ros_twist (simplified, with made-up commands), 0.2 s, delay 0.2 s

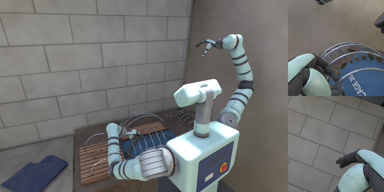R 378 -352 687, 62 35 -70, 78 -28 55, 81, tips 13 -10 103, 18 89 104, 3 90 105. L 463 76 88, -19 -42 -89, 20 87 -45, 0, tips 15 -31 90, 16 -46 92, 6 -37 53. Base. Camera -331 513 827, 78 -48 -40, -53 -85 0

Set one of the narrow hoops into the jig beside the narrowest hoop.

right_twist: {linear: {x: 0.000, y: 0.000, z: 0.000}, angular: {x: 0.00, y: 0.00, z: 0.00}}
right_gripper: {position: 0.081}
right_thumb: {thumb_x: 0.000, thumb_y: 0.000, thumb_z: 0.000}
right_index: {index_x: 0.000, index_y: 0.000, index_z: 0.000}
right_middle: {middle_x: 0.000, middle_y: 0.000, middle_z: 0.000}
left_twist: {linear: {x: 0.001, y: 0.011, z: 0.040}, angular: {x: 0.00, y: 0.00, z: 0.00}}
left_gripper: {position: 0.007}
left_thumb: {thumb_x: 0.000, thumb_y: -0.009, thumb_z: 0.005}
left_index: {index_x: -0.001, index_y: 0.003, index_z: 0.000}
left_middle: {middle_x: 0.000, middle_y: -0.004, middle_z: 0.022}
cmd_vel: {linear: {x: 0.000, y: 0.000}, angular: {z: 0.00}}
